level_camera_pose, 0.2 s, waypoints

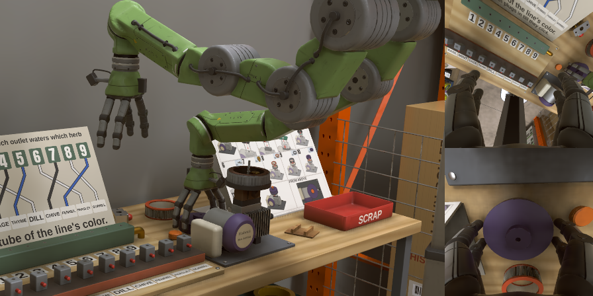R -30 611 1903, 0 100 0, -72 0 -69, 119, tips 19 -68 147, 18 67 147, -18 68 147, -18 -68 147. L -202 333 1613, 0 100 0, 31 0 95, 126, tips 18 74 147, 18 -74 147, -18 -74 147, -18 74 147. Base. Camera 635, 1 21 98, 100 -5 0
R493653726500600500428500431119t500500500i500500500m500500500r500500500 L449583653500600500531500595126t500500500i500500500m500500500r500500500 B500500500

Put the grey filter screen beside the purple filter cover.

R493638725500600500429500430112t500503501i500497500m500497501r500503501
